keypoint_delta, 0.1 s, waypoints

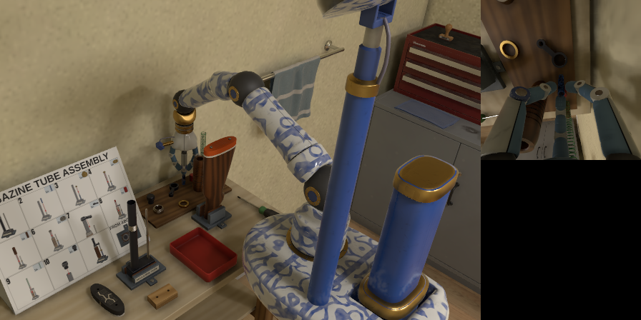R -124 1016 1497, 0 100 0, -9 0 100, 18, tips 0 -16 147, 15 9 147, -15 8 147. Base. Camera 1095, 4 54 84, 100 -7 0

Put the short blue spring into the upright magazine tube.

R500500499498500519502499484t500510496i487493494m512493494 B500500500
